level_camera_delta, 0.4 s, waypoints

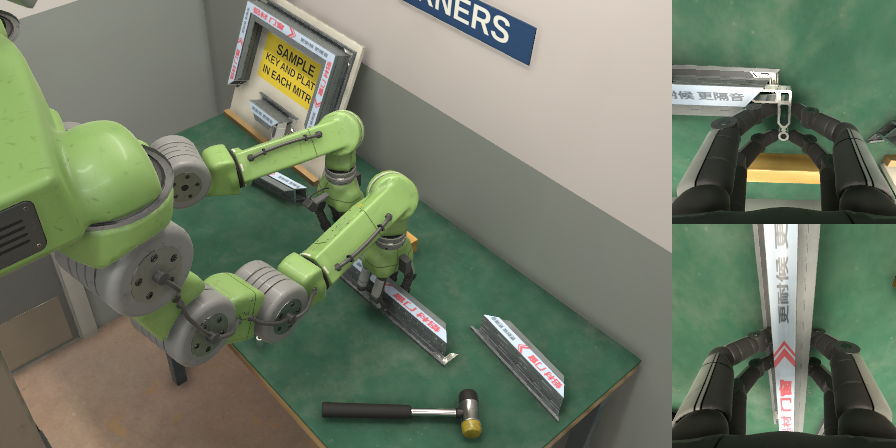R 94 1096 985, 0 100 1, 76 0 65, 14, tips 18 -14 146, 18 16 146, -18 16 146, -18 -15 146. L 7 1077 1139, 0 100 0, -66 0 75, 11, tips 18 14 146, 18 -14 147, -18 -12 146, -18 12 146. Base. Camera 1119, 0 68 73, 100 0 0

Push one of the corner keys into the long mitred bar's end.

R499509499499500500487t500525487i501463478m501464479r500536479 L497488504500500500513t500508500i500491499m500490499r500509500 B501500500
